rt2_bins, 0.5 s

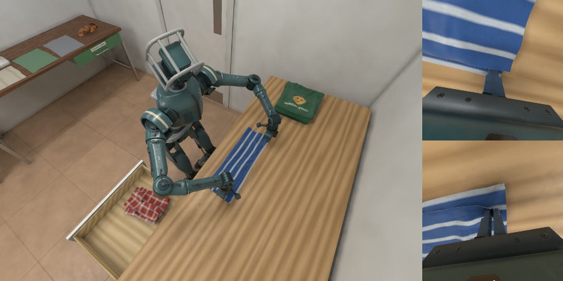R 470 -225 817, -1 1 -100, 0 -100 -1, 7. L 519 253 814, 1 0 -100, 0 100 0, 0. Base. Camera 646 -567 1902, -34 46 -82, 83 55 -4

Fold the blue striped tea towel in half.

0 130 128 143 127 127 127 250 128 128 129 128 128 128 255 128 128 128
